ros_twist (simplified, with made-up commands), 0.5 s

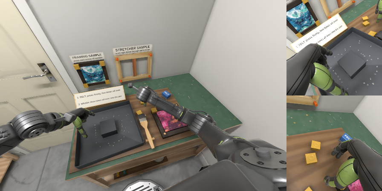R 547 -236 880, 16 4 -99, 53 -85 5, 57, tips 15 11 124, 24 82 125, 6 82 125, -10 40 66, -21 39 60. L 446 119 960, -10 -28 -95, -94 33 0, 71, tips 16 12 123, 15 -106 124, 6 -44 74, -10 -40 67, -21 -39 60. Base. Camera 100 -28 1428, 66 -25 -71, -35 -94 0

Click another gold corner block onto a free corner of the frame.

right_twist: {linear: {x: 0.043, y: 0.017, z: -0.002}, angular: {x: 0.05, y: -0.07, z: -0.70}}
right_gripper: {position: 0.057}
right_thumb: {thumb_x: 0.000, thumb_y: 0.000, thumb_z: 0.000}
right_index: {index_x: 0.000, index_y: 0.000, index_z: 0.000}
right_middle: {middle_x: 0.000, middle_y: 0.000, middle_z: 0.000}
right_ring: {ring_x: 0.000, ring_y: 0.000, ring_z: 0.000}
right_little: {little_x: 0.000, little_y: 0.000, little_z: 0.000}
left_twist: {linear: {x: 0.000, y: 0.000, z: 0.000}, angular: {x: 0.00, y: 0.00, z: 0.00}}
left_gripper: {position: 0.071}
left_thumb: {thumb_x: 0.000, thumb_y: 0.000, thumb_z: 0.000}
left_index: {index_x: 0.000, index_y: 0.000, index_z: 0.000}
left_middle: {middle_x: 0.000, middle_y: 0.000, middle_z: 0.000}
left_ring: {ring_x: 0.000, ring_y: 0.000, ring_z: 0.000}
left_little: {little_x: 0.000, little_y: 0.000, little_z: 0.000}
cmd_vel: {linear: {x: 0.000, y: 0.000}, angular: {z: 0.000}}
